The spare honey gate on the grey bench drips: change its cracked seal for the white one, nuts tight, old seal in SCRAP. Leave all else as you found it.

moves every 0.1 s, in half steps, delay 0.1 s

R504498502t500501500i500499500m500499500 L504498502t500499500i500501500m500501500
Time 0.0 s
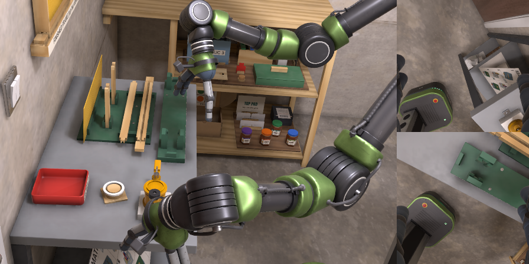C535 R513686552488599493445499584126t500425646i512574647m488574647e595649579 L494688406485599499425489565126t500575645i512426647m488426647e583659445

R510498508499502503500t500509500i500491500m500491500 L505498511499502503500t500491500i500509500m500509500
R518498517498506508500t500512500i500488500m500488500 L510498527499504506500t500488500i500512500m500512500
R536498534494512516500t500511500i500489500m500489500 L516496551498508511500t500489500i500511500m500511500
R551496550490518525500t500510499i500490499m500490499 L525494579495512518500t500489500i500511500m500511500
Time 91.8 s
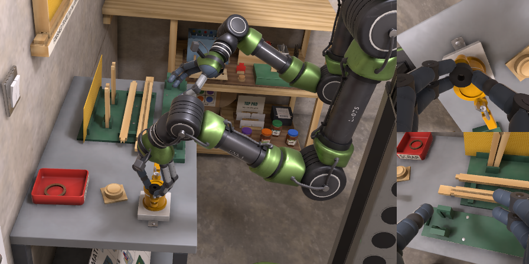C535 R502686570426564481475500597069t500456646i512543646m488542647e618682584 L490705482500600499414501551017t500517644i512483646m488483646e585681476

L502510499
L503512501
L503512501
L503510501
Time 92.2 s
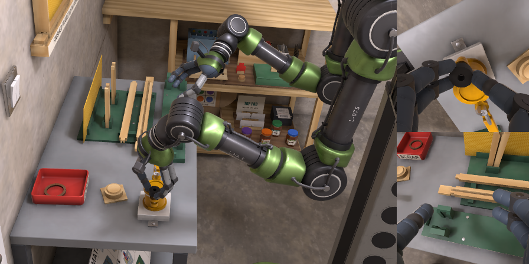C535 R502686570426564481475500597069t500456646i512543646m488542647e618682584 L490706482501600499414501551017t500517644i512483646m488483646e586681476

hold
L500502500
L500500500
hold
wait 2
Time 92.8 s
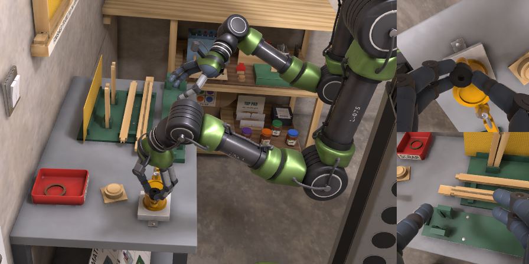C535 R502686570426564481475500597069t500456646i512543646m488542647e618682584 L490708482501600499414501551018t500518645i512483647m488483646e586681476

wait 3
Lt500494498i500507498m500507498
Lt500501500i500501500m500501500
Lt500502500i500499500m500499500
Lt500503500i500497500m500497500
Lt500503500i500496500m500496500
Lt500506500i500492500m500492500
Li500492500m500492500
Lt500505501i500495500
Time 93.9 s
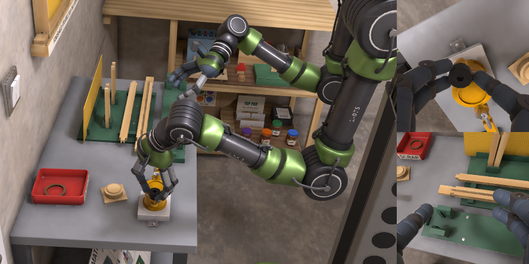C535 R502686570426564481475500597069t500456646i512543646m488542647e618682584 L490708482501600499414501551026t500522645i512479647m488479647e586681476

Lm500498500
hold
L508498497m500501500
L519496493501500502500
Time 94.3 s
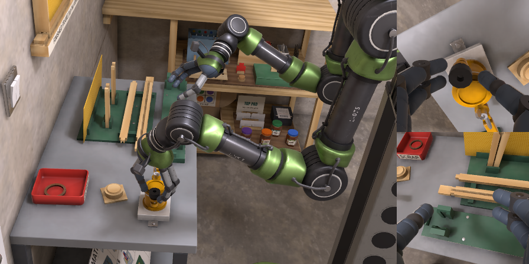C535 R502686570426564481475500597069t500456646i512543646m488542647e618682584 L490708482501600499414501551036t500527646i512474647m488473647e586681476

L533496496502500503500
L545496507
L553498509
L558500498
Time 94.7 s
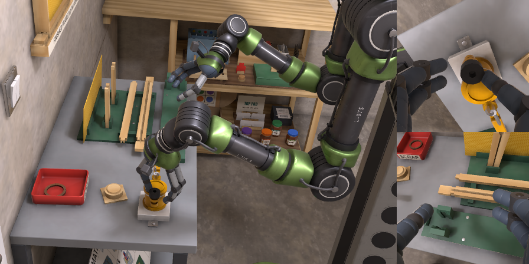C535 R502686570426564481475500597069t500456646i512543646m488542647e618682584 L494707482499600500414499551040t500531646i512474647m488474647e590682476

L553500475t500494499
L536500453t500492498
L508500442t500492498
L477500449t500495499
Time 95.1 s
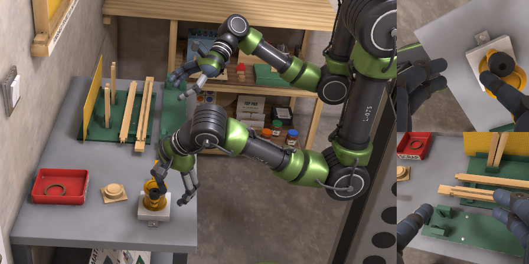C535 R502686570426564481475500597069t500456646i512543646m488542647e618682584 L502707479499600500414499551036t500527645i512474647m488474647e598682477

L454502470t500499500
L446500497t500502501
L456498524
L473498546500500500500t500506501
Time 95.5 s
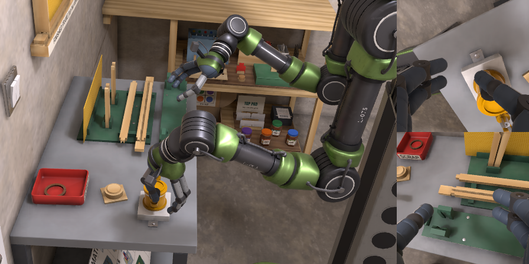C535 R501686569426564481475500597069t500456646i512543646m488542647e618682584 L495708474499600500414500550031t500522644i512474647m488474647e592682476

L498498556t500507501
L528500558t500507501
L553500542t500502500
L564498511t500498500
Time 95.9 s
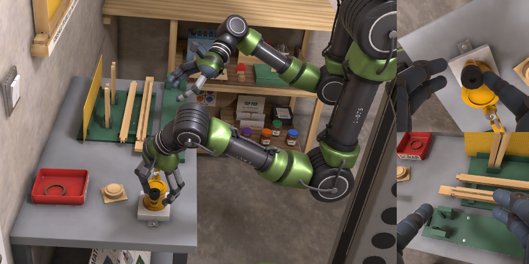C535 R501686569426564481475500597069t500456646i512543646m488542647e618682584 L494708481499600500413500550042t500532646i512474647m488474647e590682476

L555498479t500496500
L536500453t500494500
L507502444t500492499
L477500446t500493499
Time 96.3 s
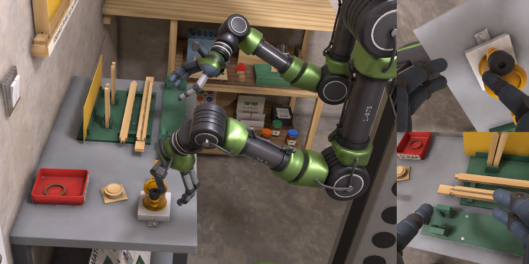C535 R502686570426564481475500597069t500456646i512543646m488542647e618682584 L502707480499600500414499551039t500529646i512474647m488474647e598682477

L455502467t500497499
L447500496
L454500525t500502500
L473498546t500505501
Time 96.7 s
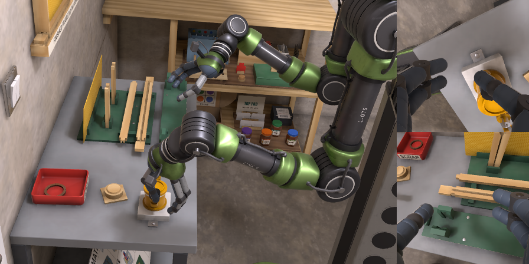C535 R501686569426564481475500597069t500456646i512543646m488542647e618682584 L495708474500600500414500550031t500522644i512474647m488474647e592682476

L498498556t500507502
L529498557t500508502
L554500544t500503501
L564498511
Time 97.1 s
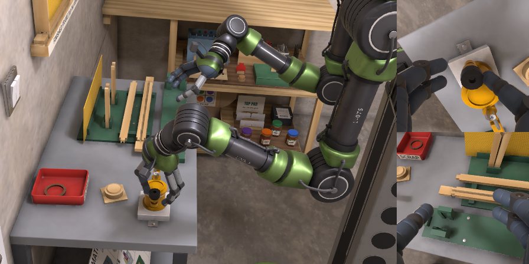C535 R501686569426564481475500597069t500456646i512543646m488542647e618682584 L494708481499600500413500550041t500532646i512474647m488474647e590682476

L555498479t500495499
L536500453t500494499
L509502444t500492498
L477500446t500494499
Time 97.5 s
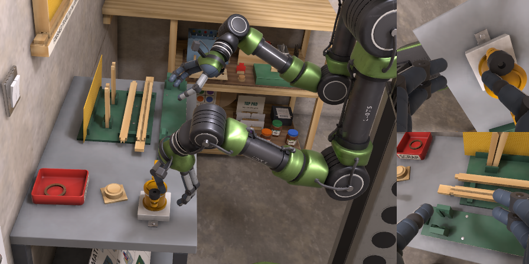C535 R502686570426564481475500597069t500456646i512543646m488542647e618682584 L502707480499600500414499551038t500529646i512474647m488474647e598682477

L455502467t500497499
L447500496t500499500
L456500524t500502501
L474498548t500504501
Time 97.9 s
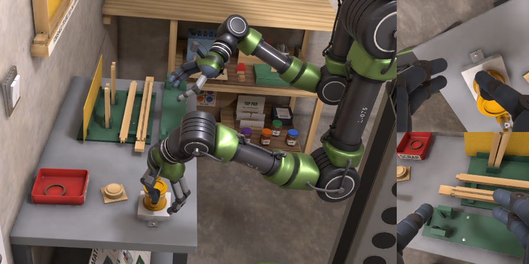C535 R501686569426564481475500597069t500456646i512543646m488542647e618682584 L495708474500600500414500550031t500522644i512474647m488474647e592682476

L500498555t500507502
L528498558t500508501
L555500541t500503500
L564498511t500498500
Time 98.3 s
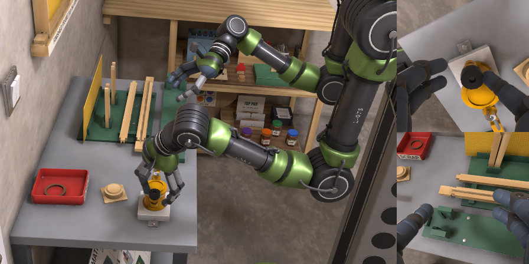C535 R501686569426564481475500597069t500456646i512543646m488542647e618682584 L494708481499600500413500550041t500532646i512474647m488474647e590682476

L555498479t500495499
L537500455t500493499
L509500444t500492499
L479500445t500493499
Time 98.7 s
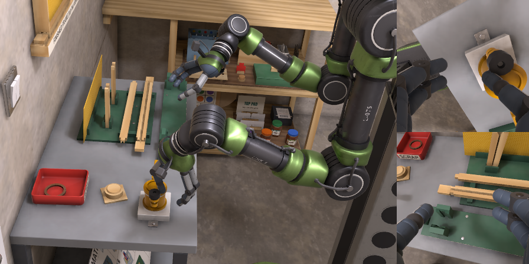C535 R502686570426564481475500597069t500456646i512543646m488542647e618682584 L502708480499600500414499551038t500529646i512474647m488474647e598682477

L457500466
L447500496t500499500
L456498524t500502501
L473498546t500504501
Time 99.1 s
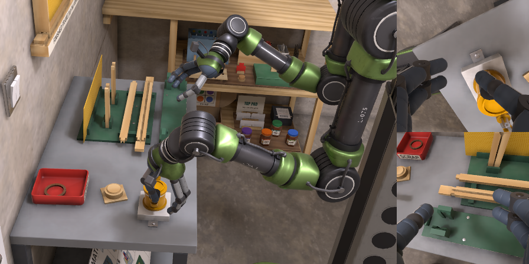C535 R501686569426564481475500597069t500456646i512543646m488542647e618682584 L495708474500600500414500550031t500522644i512474647m488474647e592682476

L500498555t500507501
L528498558t500508501
L553500542t500503500
L564498511
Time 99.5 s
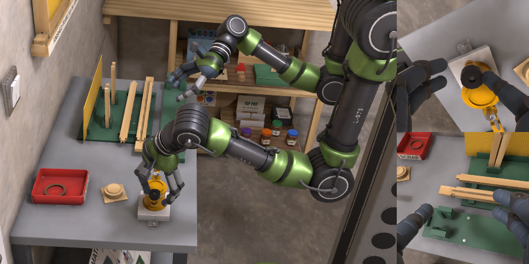C535 R501686569426564481475500597069t500456646i512543646m488542647e618682584 L494708481499600500413500550041t500532646i512474647m488474647e590682476

L557498478t500496500
L539500454t500493499
L524502452t500492499
L518500465t500490499
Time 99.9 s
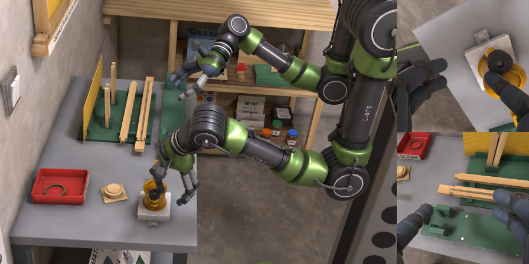C535 R502686570426564481475500597069t500456646i512543646m488542647e619682584 L502708480500600501414499552042t500533646i512474647m488474647e598682477

L513500494t500493499
L508500531t500499500
L490500551t500502500
L465498553
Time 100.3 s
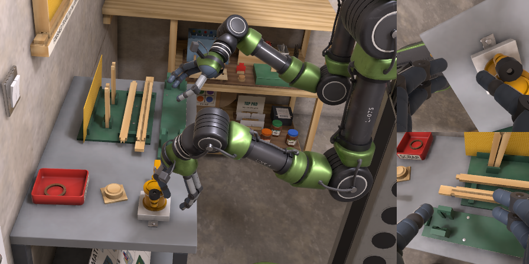C535 R501686569426564481475500597069t500456646i512543646m488542647e618682584 L503708479499600500414500551034t500525645i512474647m488474647e600682477

L443498534
L426500503
L433500484500486500500
L457500480500460500500
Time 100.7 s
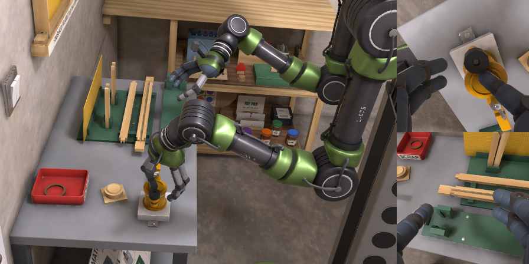C535 R502686570426564481475500597069t500456646i512543646m488542647e618682584 L494708484500600500414500550036t500527645i512474647m488474647e592682476

L484498489501450502500
L499498498501462502500
hold
hold
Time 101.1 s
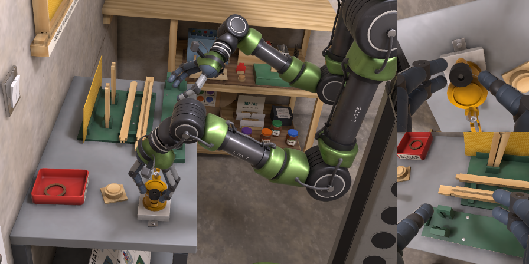C535 R502686569426564481475500597069t500456646i512543646m488542647e618682584 L490708482500600500404500530036t500527645i512474647m488474647e588682477

hold
hold
hold
hold
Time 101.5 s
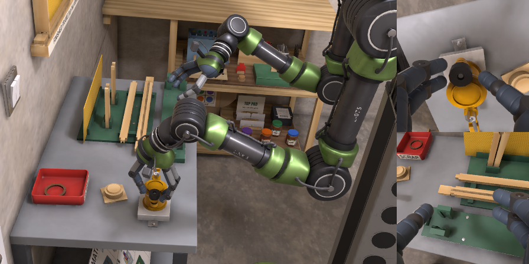C535 R502686570426564481475500597069t500456646i512543646m488542647e618682584 L490708482500600500404500529036t500527645i512474647m488474647e589682477

hold
hold
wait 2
L502498499500498500500
hold
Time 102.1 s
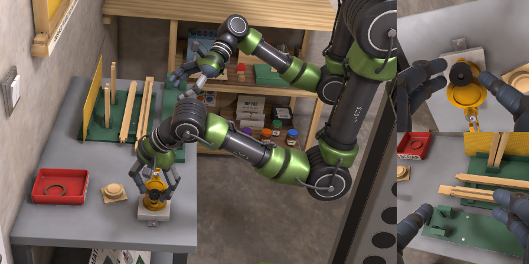C535 R502686570426564481475500597069t500456646i512543646m488542647e618682584 L490708482500600500404500529036t500527645i512474647m488474647e589682477

hold
hold
Lt500492500i500509500m500508500
Lt500496499i500503499m500503499
Lt500484495i500513497m500512497
